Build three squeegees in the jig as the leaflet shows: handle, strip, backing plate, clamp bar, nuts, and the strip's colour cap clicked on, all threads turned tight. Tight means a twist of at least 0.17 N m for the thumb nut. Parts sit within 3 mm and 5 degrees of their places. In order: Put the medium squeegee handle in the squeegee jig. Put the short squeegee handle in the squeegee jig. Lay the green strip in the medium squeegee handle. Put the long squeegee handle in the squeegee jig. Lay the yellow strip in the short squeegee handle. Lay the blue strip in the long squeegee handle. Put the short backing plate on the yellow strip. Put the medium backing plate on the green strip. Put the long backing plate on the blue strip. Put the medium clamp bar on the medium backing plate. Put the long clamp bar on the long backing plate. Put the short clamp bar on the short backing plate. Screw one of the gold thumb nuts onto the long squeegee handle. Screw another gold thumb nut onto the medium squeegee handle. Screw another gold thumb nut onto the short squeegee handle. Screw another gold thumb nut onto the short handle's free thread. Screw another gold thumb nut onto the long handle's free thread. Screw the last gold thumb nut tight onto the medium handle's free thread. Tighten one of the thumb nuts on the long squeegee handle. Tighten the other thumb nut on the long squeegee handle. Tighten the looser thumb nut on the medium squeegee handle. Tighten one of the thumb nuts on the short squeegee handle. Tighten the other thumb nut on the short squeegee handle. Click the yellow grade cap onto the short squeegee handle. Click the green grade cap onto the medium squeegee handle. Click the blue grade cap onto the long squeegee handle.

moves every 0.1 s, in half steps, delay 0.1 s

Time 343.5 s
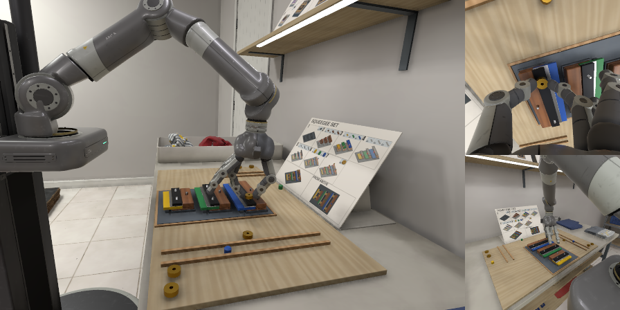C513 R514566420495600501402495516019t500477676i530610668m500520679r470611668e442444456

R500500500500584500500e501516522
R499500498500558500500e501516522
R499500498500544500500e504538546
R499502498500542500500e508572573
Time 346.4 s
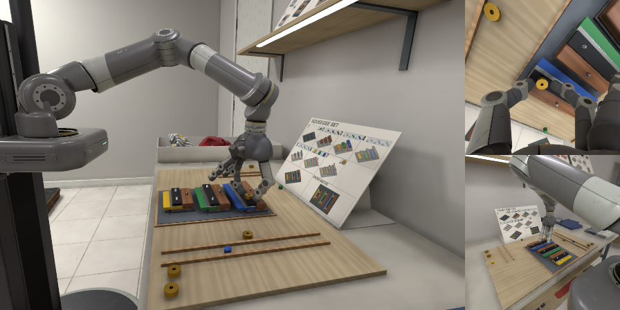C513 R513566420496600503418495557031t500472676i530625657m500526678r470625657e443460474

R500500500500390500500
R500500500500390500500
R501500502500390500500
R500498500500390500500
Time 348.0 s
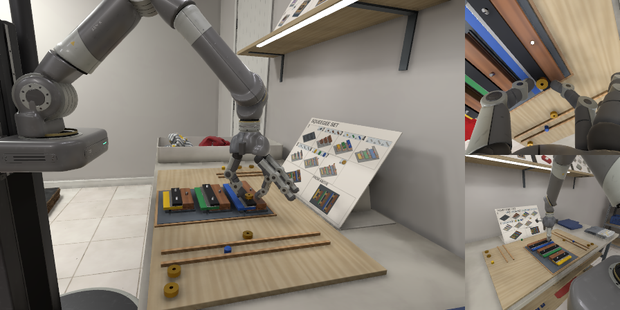C513 R514566420505600498596495471031t500472676i530625657m500526678r470625657e437432435

R500500500500394500500
R499500498500396500500
R500500500501396502500
R502500499501394502500
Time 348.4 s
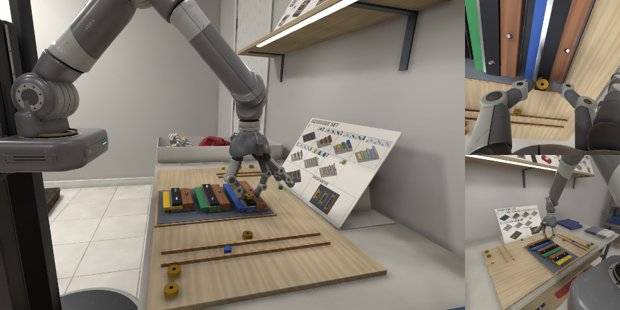C513 R513566420505600502586495551031t500472676i530625657m500526678r470625657e436431424

R502500499500394500500
R500500500500396500500e504506468
R500500500500396500500
R500500500500394500500
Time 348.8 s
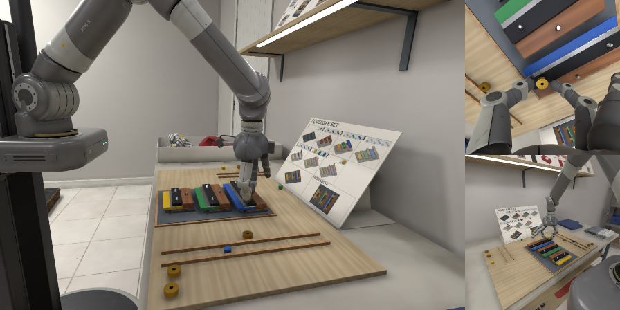C513 R514566420501600505521495598031t500472676i530625657m500526678r470625657e437433415

R500500500500394500500
R500500500500394500500
R500500500500392500500
R500500500501398502500
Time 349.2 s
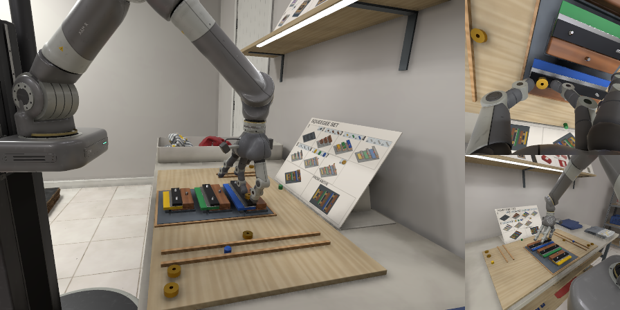C513 R514566420498600504442495582031t500472676i530625657m500526678r470625657e438435408

R500500500500426500500
R501500502500454500500
R500500503500464500500
R500500500500466500500
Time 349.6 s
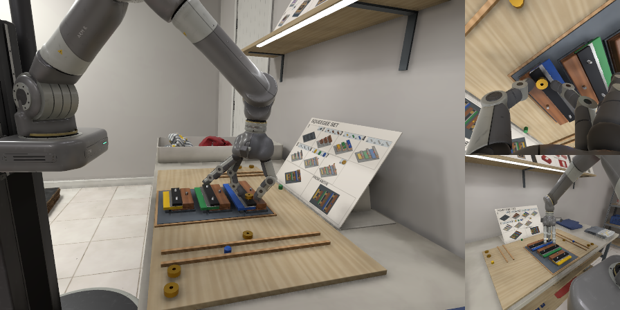C513 R514566420495600502406495535031t500472676i530625657m500526678r470625657e439437403

R497502500500466500500e502508479
R498502501500468500500e502522444
R500500500500478500500e500524446
R502498496
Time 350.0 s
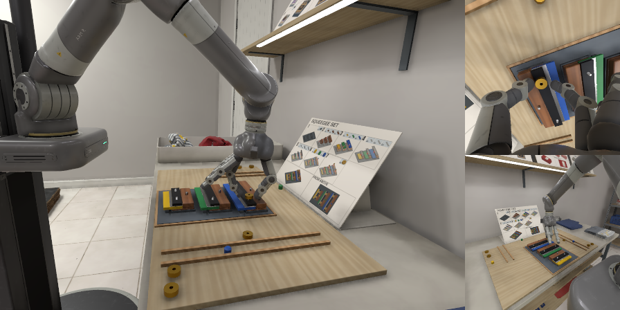C513 R513566421495600501401495509031t500472676i530625657m500526678r470625657e439440397

hold
hold
Rt500503500m500498500
Rt500506500m500495500
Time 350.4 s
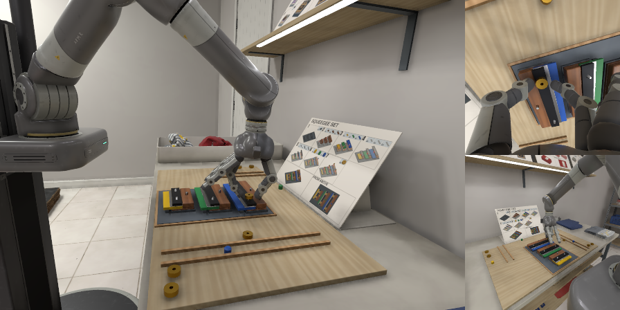C513 R514566420495600500400495505031t500472676i530625657m500526678r470625657e439441394

hold
Rt500506500m500495500
Rt500501499m500495500
Rt500500499m500495500
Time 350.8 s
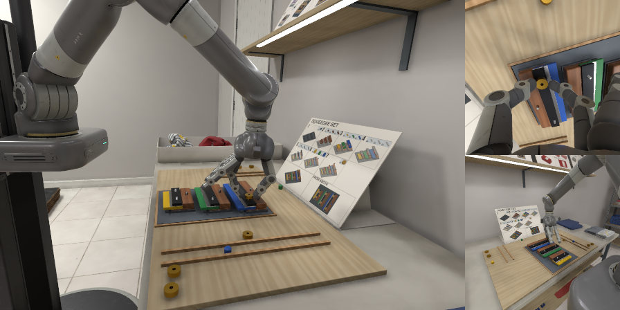C513 R514566420495600500400495505022t500476676i530625657m500521678r470625657e439441394

Rt500504499m500498499
Rt500506499i500495504m500497499r500495504
Ri500493506r500493506
Rt500505499i500493506m500497499r500493506
Ri500492506r500493506
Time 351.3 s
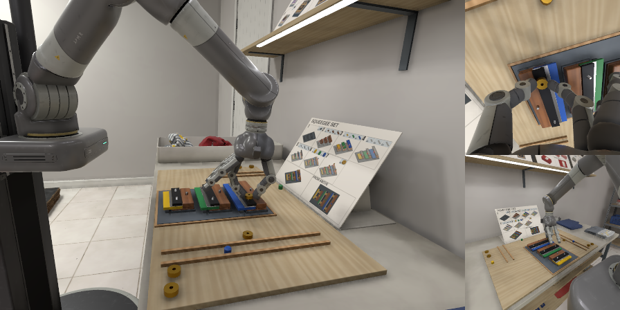C513 R514566420495600500400495506019t500477676i530621660m500520678r470621660e439441394

Rr500493505
hold
R498500501500502500500i500497502
R498500501500536500500i500497502r500498501
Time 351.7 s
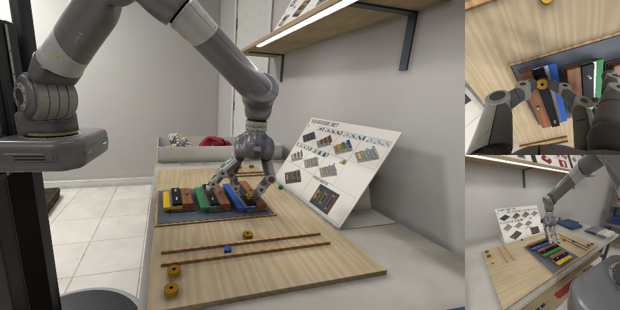C513 R514566420495600500400495506019t500477676i530613666m500520678r470612667e439441394

R498500501500580500500
R500500500500602500500
R499500498500608500500
R499500498500608500500
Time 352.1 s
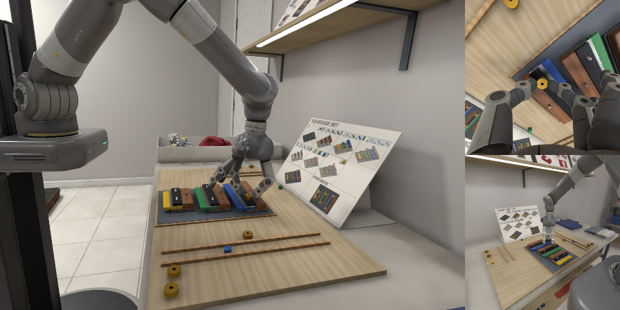C513 R514566420496600503415495553019t500477676i530611667m500520678r470610668e439439397

R498500501500606500500
R498500501501606502500
R498500501501606502500
R500500503500606500500
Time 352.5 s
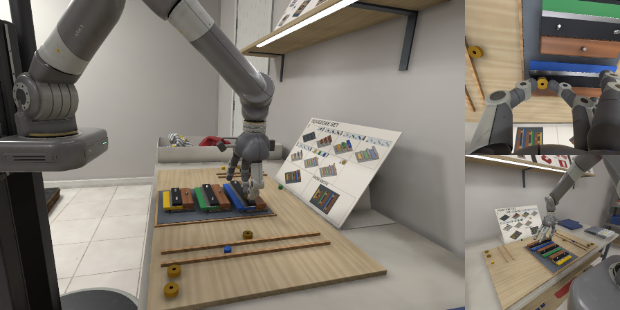C513 R513566420499600505482495598019t500478676i530611667m500520678r470610668e438436403

R500500503499606498500
R498500501500606500500
R501500502500606500500
R501500502500606500500
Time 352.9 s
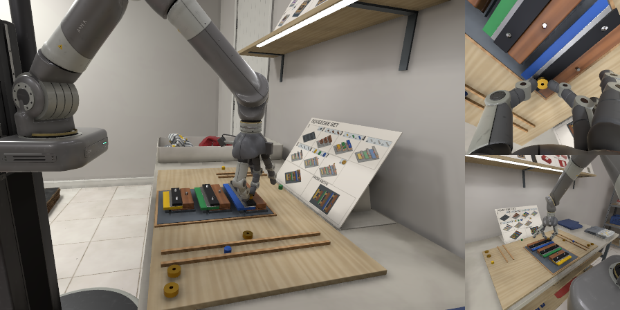C513 R513566420503600504560495580019t500478676i530611667m500520678r470610668e436433411

R501500502500604500500
R501500502500604500500
R501500502500606500500
R501500502500606500500
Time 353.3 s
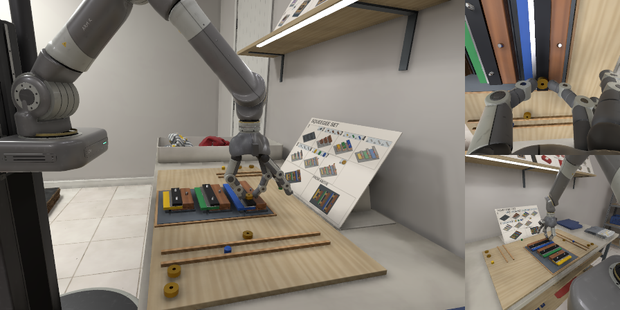C513 R513566420505600501599495510019t500478676i530611667m500520678r470610668e436431421

R501500502500606500500
R503500500498606501500
R503500500497608500500
R502502499499610498500
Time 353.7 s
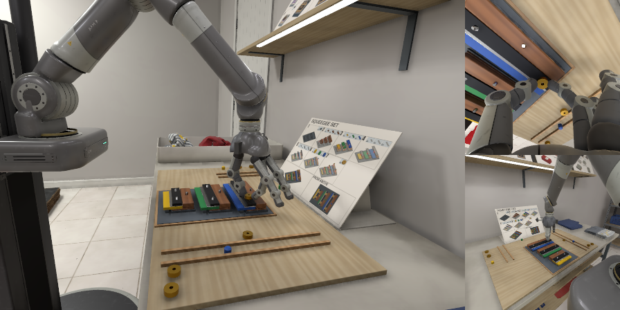C513 R513566420503600497575496434019t500478676i530611667m500520678r470610668e437432431

R502502499500610500500
R502500499500612500500
R500502500500612500500
R499502498500610500500
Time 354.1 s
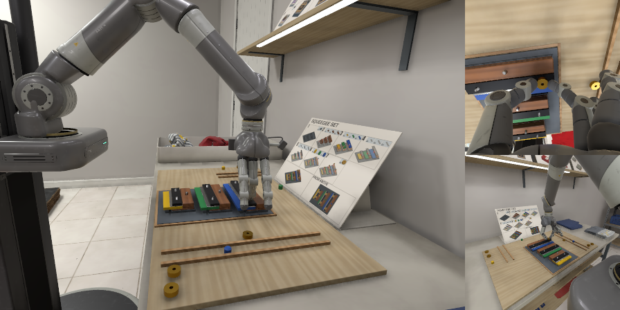C513 R514566420500600495498495400019t500478676i530611667m500520678r470610668e438435442

R500502497498610501500
R499500498498610501500e510522535
R499502498500610500500
R499502498500612500500
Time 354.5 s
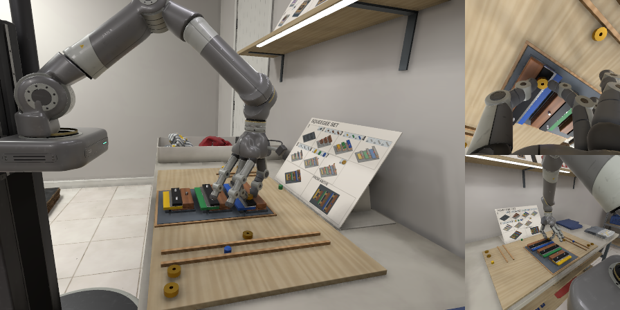C513 R514566420496600497423495436019t500478676i530611667m500520678r470610668e440440451

R499502498500612500500
R499502498500610500500
R499502498500610500500
R497502500500608500500
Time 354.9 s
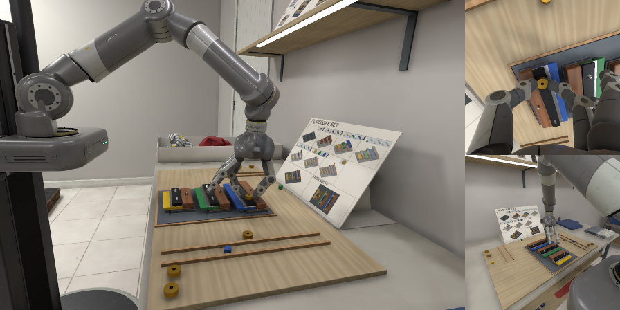C513 R514566420495600501402495518019t500478676i530611667m500520678r470610668e442446459

R498500501501584502500
R498502501501556502500
R499502498500544500500e503526528
R497502500498540501500e505556555
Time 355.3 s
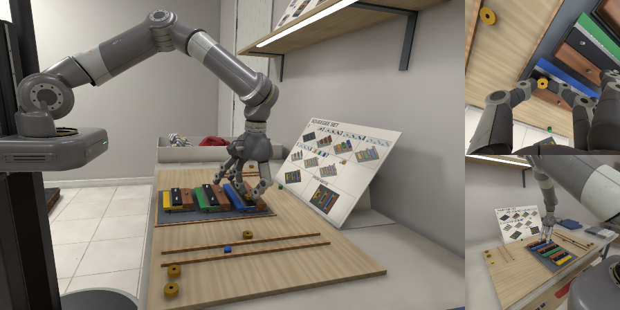C513 R514566420497600504433495574019t500478676i530611667m500520678r470610668e443451465

R497502500498540501500t500503499m500495498e510590575
R500502503500530500500e506580560
hold
hold
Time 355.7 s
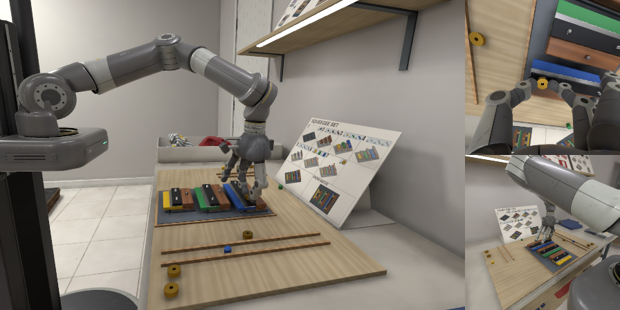C513 R514566420498600504457495590019t500477676i530611667m500520678r470610668e444466478

hold
Rt500503499m500498499e501510504
R500500500500498500500t500501500m500499500e501516509
Rt500499500m500501500e501508504
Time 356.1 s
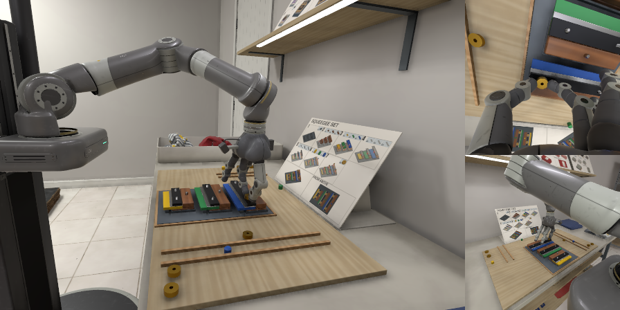C513 R514566420498600505457495590019t500477676i530611667m500520677r470610668e444468479

R500500500500492500500t500497500m500502500
R500502500500452500500t500496500m500504500
R500500500500412500500t500496500m500505500
R499500498500394500500m500503500
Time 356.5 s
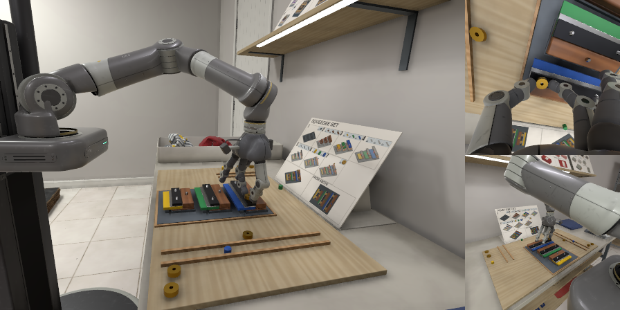C513 R514566420497600504443495582024t500475677i530611667m500522678r470610668e444467478

R500500500500388500500t500497500i500502498r500503498
R501498502500388500500i500507495r500507495
R500498500500390500500t500499499i500510493m500501500r500510493
R500500500500390500500i500509494r500510493
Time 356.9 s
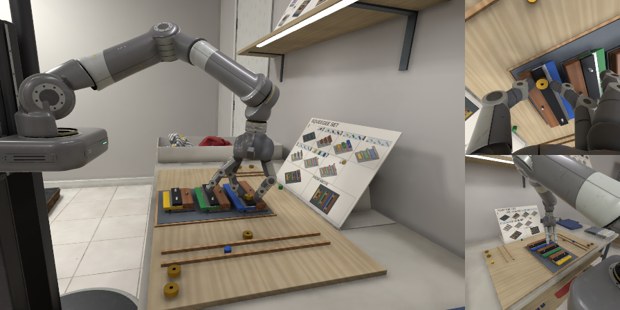C513 R513566420495600501401495511030t500472677i530613666m500525678r470613666e443456471

R500500500500390500500i500507495r500507494
R500500500500388500500i500504497
R499498498500390500500i500502498r500502498
R499498498500390500500r500502498
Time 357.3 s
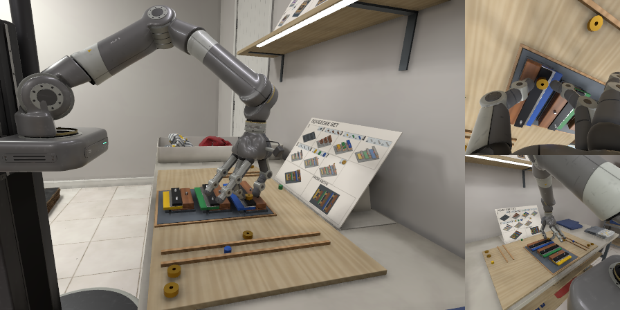C513 R514566420496600497427495432031t500471676i530623659m500526678r470622659e441447463

R498500501500390500500
R498500501500390500500t500501500i500501499
R500500500500390500500
R499500498500388500500
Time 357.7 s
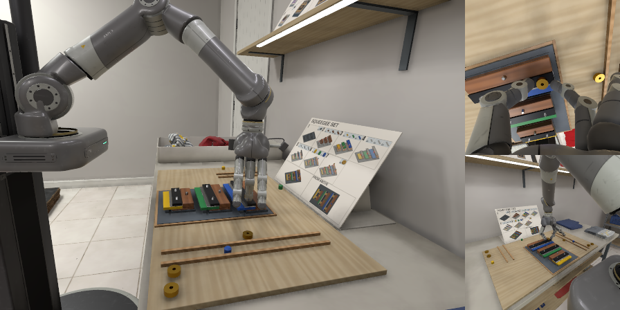C513 R513566420500600495505495400031t500471676i530624657m500526678r470624657e439440453

R499498498500390500500
R500498500502390499500
R500500500500390500500
R499500498500392500500
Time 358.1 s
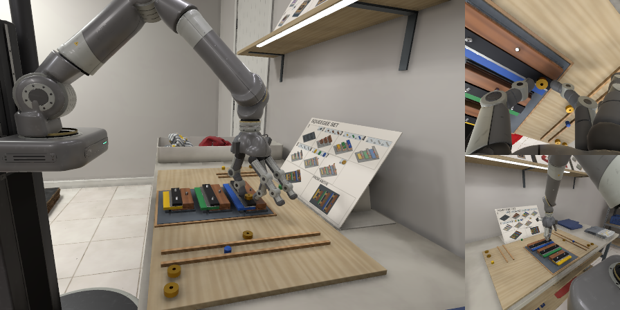C513 R514566420504600497579495439030t500472676i530625657m500526678r470624657e437434441

R500500500501394502500
R499500498500396500500e500496456
R502500499500396500500
R500498500500394500500
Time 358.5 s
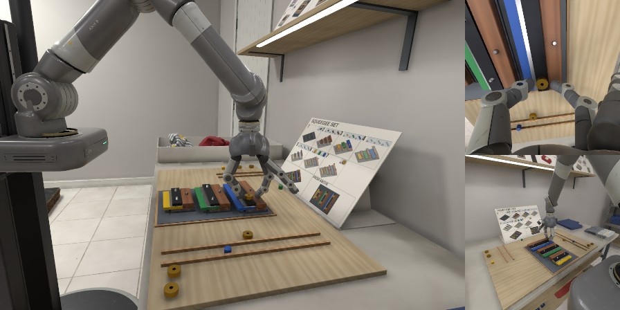C513 R514566420505600500598495518030t500472676i530625657m500526678r470624657e437432430

R499498498501394502500
R499500498501396502500
R500502500500394500500
R501500502500394500500
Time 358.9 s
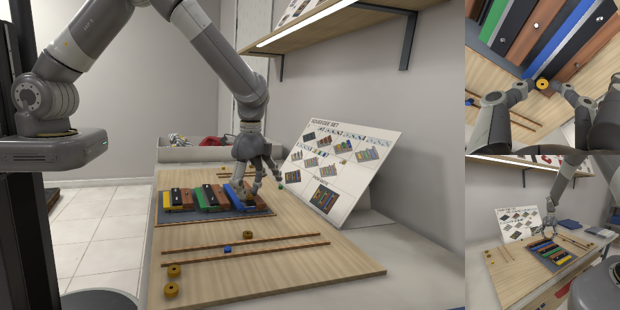C513 R513566420502600504554495584030t500472676i530625657m500526678r470624657e437432420

R502500499500396500500
R502502499500394500500
R500500500501392502500
R500498500501390502500
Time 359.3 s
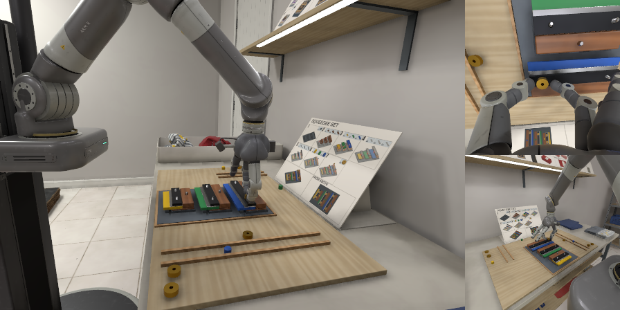C513 R514566420499600504474495596030t500472676i530625657m500526678r470624657e438434412

R498500501500390500500e506510478
R501502502500408500500
R501500502500438500500
R500500500500458500500
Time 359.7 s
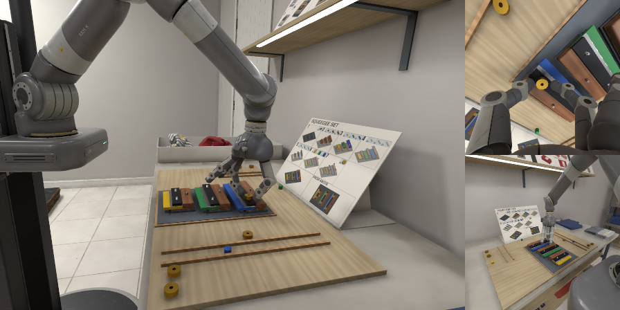C513 R514566420495600502413495548030t500472676i530625657m500526678r470624657e440437406

R499500498500464500500
R498502501500466500500
R498502501500466500500e500516456
R500500500500470500500e498526430
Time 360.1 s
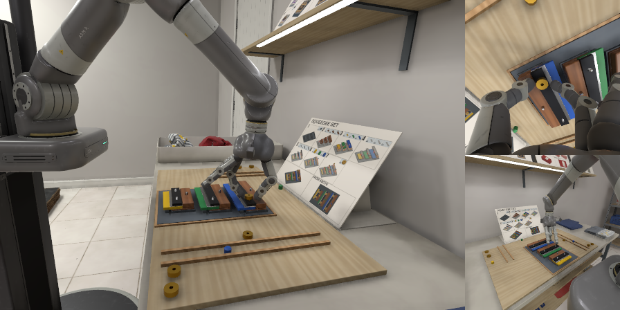C513 R513566420495600501402495519030t500472676i530625657m500526678r470624657e440438404

R502498496
hold
R498500504500500500500
R500500500
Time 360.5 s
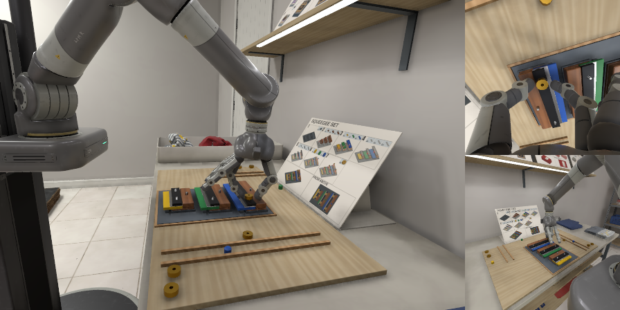C513 R514566420495600500400495506030t500472676i530625657m500526678r470624657e440441395

hold
Rt500504500m500496500
R498500501
Rt500504500m500496500
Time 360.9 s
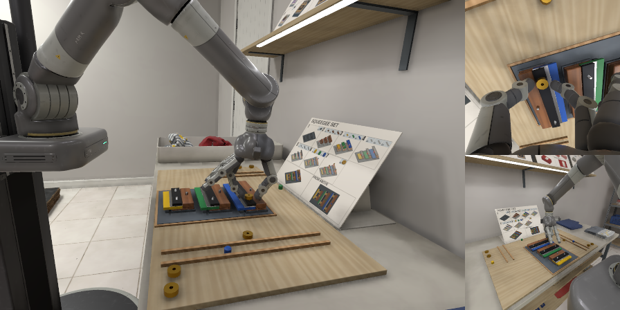C513 R514566420495600500400495506029t500473676i530625657m500525678r470624657e440441395

Rt500504500m500496500
Rt500499500m500496500
Rt500499500m500496500
Rt500502499m500498499r500500501
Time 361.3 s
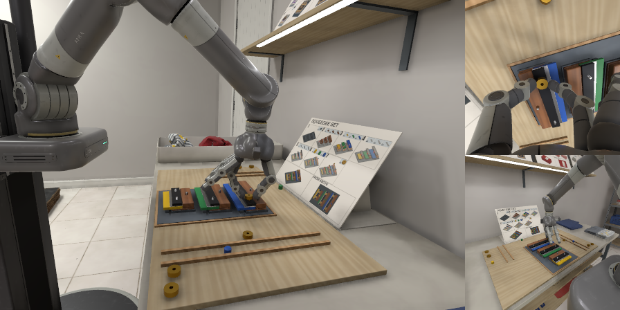C513 R513566420495600500400495506022t500475676i530625657m500520678r470624657e440441395

Rt500504499i500495504m500497499r500497503
Ri500493506r500494505
Ri500493506m500497499r500493506
Ri500492506r500492506
Rr500493506
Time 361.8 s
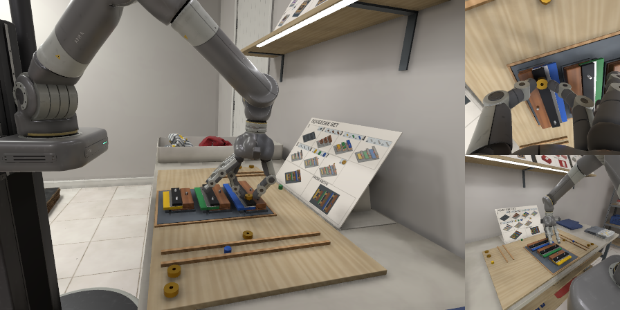C513 R513566420495600500400495506020t500476676i530619662m500520678r470620661e440441395

Ri500495503r500493505
R500500500500516500500i500496502m500496499
R500500500500558500500r500499500
R500500500500594500500i500499501r500499500
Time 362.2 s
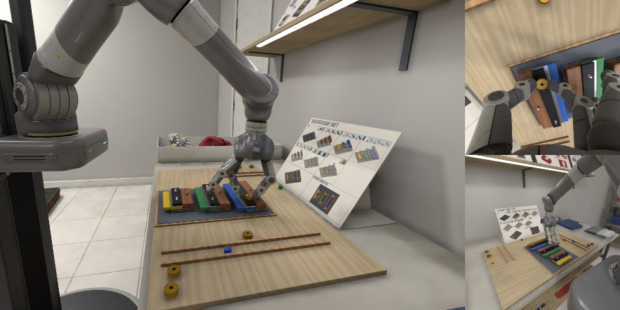C513 R513566420495600500401495511020t500476676i530612667m500520678r470611667e440441395

R500500500500606500500
R502498499500606500500
R500498497500606500500
R500500500500606500500
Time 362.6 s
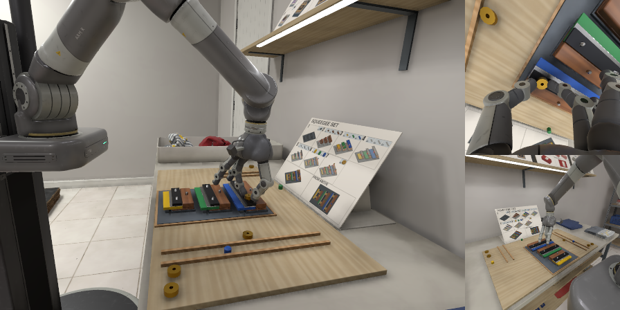C513 R514566420496600504436495577020t500477675i530611667m500520678r470610668e439438400

R500500500499606498500
R500500500499606498500
R500498500500606500500
R500500500500606500500
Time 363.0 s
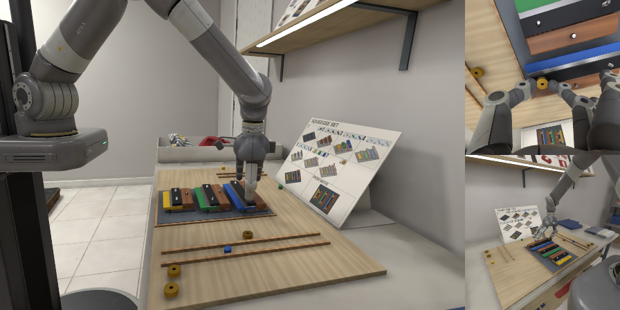C513 R514566420501600504513495599020t500477675i530611668m500520678r470610668e437434407

R500500500500606500500
R500498500500606500500
R500500500500606500500
R500500500500604500500
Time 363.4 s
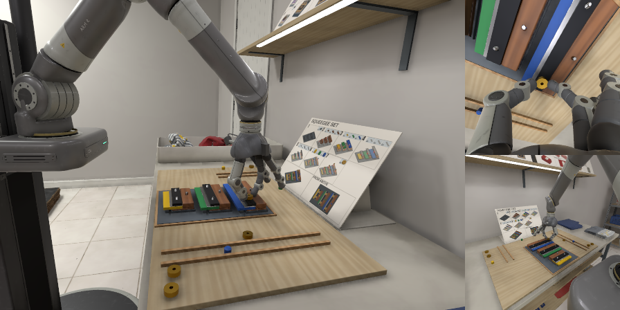C513 R514566420504600503582495557020t500477676i530611668m500520678r470610668e437432416

R500498500500604500500
R500500500500606500500
R501500502500608500500
R501500502500610500500
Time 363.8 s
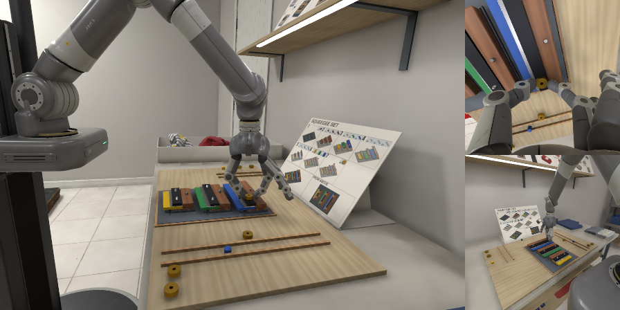C513 R514566420505600499598495479020t500476676i530611668m500519678r470610668e437431426

R500500500500610500500
R500500500498610501500
R503500500498610501500
R503500500500610500500e508516539
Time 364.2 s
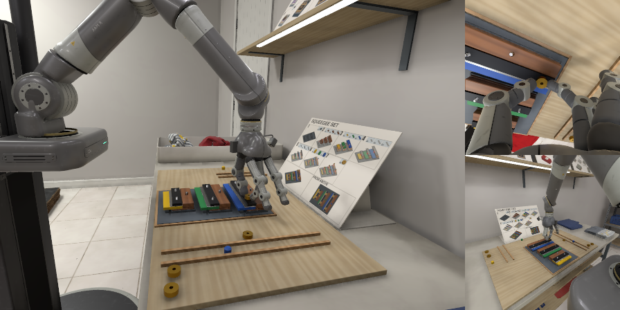C513 R513566420502600496548496412020t500476676i530611668m500519678r470610668e438434437

R500500500500612500500
R499500498500612500500
R500500500498610501500
R500500500498610501500t500503499
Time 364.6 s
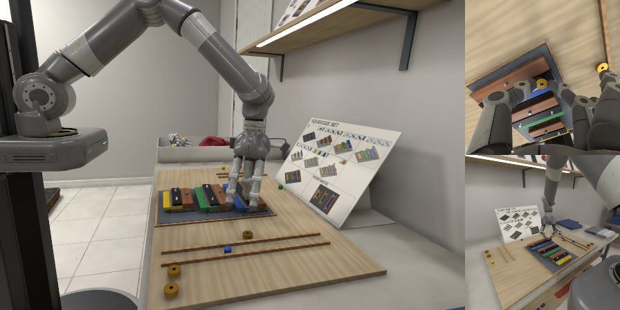C513 R514566420498600496465496407019t500476676i530611668m500519678r470610668e439437446

R500502500500610500500
R500502500500612500500
R500502500500610500500
R500502500500610500500
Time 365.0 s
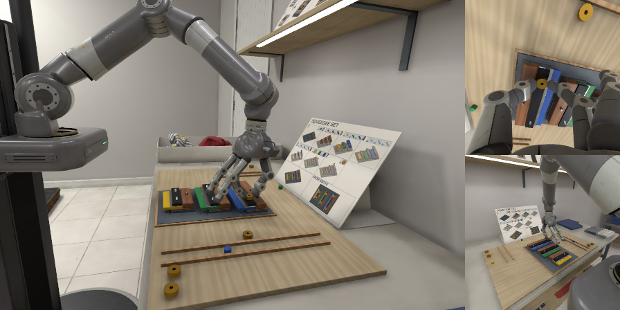C513 R514566420495600499406495467019t500477675i530611668m500519678r470610668e441443455

R500500500498610501500
R500502500498610501500e505528534
R500502500500596500500t500502500
R500502497500568500500
